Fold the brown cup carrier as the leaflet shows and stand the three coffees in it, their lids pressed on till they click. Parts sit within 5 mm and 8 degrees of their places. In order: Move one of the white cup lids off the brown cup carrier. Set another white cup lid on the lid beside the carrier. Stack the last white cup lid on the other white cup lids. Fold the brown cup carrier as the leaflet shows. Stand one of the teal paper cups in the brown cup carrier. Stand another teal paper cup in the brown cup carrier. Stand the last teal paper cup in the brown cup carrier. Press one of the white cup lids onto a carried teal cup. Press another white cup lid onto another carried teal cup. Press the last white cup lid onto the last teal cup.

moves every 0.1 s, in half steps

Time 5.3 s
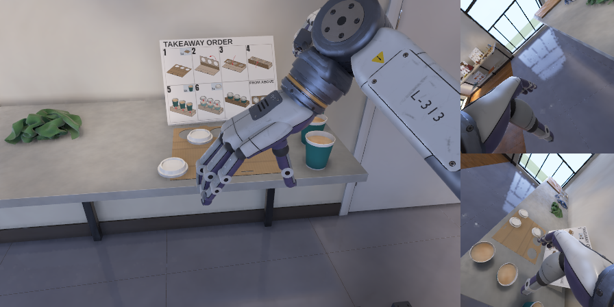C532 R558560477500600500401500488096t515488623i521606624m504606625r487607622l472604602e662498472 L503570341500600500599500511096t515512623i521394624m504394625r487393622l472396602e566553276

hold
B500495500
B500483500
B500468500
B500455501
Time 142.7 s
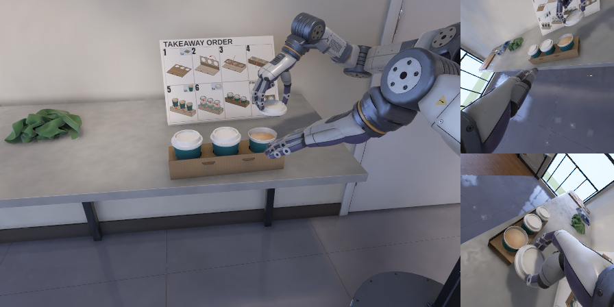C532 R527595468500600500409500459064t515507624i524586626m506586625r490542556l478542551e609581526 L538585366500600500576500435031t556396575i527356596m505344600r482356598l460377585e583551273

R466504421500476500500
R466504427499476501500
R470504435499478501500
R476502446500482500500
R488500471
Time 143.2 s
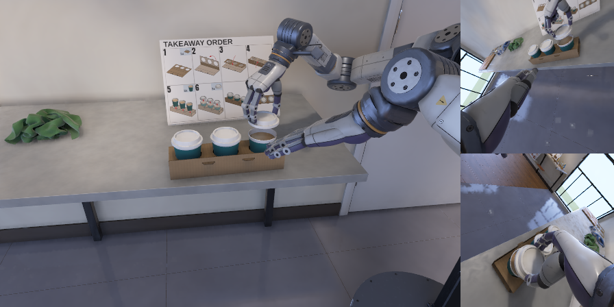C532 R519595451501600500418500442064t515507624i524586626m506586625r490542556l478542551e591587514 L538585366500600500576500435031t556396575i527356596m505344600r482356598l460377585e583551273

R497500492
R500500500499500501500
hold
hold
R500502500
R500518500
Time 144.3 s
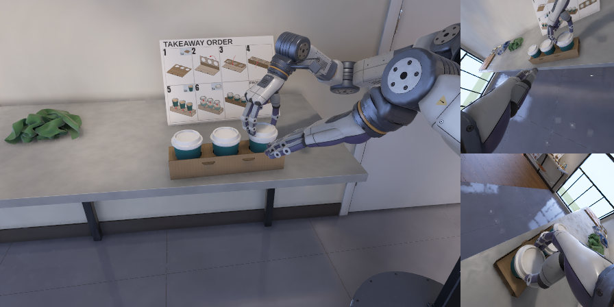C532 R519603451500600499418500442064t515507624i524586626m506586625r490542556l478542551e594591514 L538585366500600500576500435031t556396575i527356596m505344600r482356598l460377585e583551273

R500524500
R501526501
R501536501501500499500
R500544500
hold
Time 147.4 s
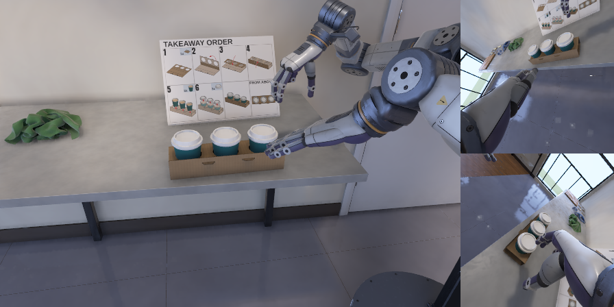C532 R541585460499600500405499468085t515497625i524596625m506597626r490540566l479539559e606578526 L538585366500600500576500435031t556396575i527356596m505344600r482356598l460377585e583551273

hold
hold
hold
hold
hold
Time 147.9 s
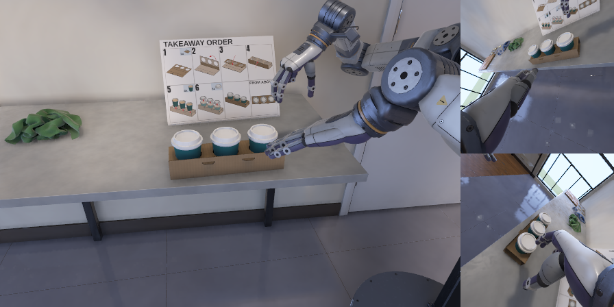C532 R541585460500600500405500468085t515497625i524596625m506597626r490540566l479539559e606578526 L538585366500600500576500435031t556396575i527356596m505344600r482356598l460377585e583551273

done
